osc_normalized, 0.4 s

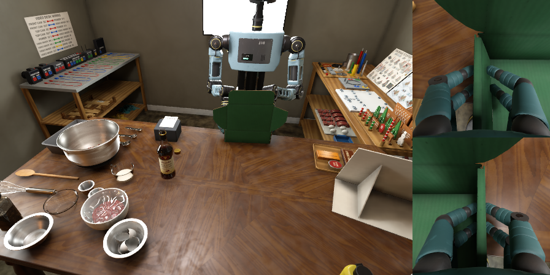R 525 -113 920, 62 5 -78, 9 -100 0, 3, tips 19 -10 129, 19 9 129, -19 9 129, -19 -11 127. L 507 112 934, 64 4 -77, 7 -100 1, 14, tips 19 15 128, 19 -16 129, -19 -16 129, -19 22 129. Base. Camera 1549 -12 1581, -81 -16 -56, -19 98 -1

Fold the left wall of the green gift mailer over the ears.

[0.000, 0.003, 0.000, 0.000, 0.000, 0.000, 1.00, 0.000, 0.000, 0.000, 0.000, 0.000, 0.000, 0.000, 0.000, 0.000, 0.000, 0.000, 0.000, -0.004, 0.001, -0.010, 0.000, 0.000, 0.000, 1.00, 0.000, -0.079, -0.044, 0.000, 0.109, -0.074, 0.000, 0.103, -0.079, 0.000, -0.110, -0.080, 0.000, 0.000, 0.000]
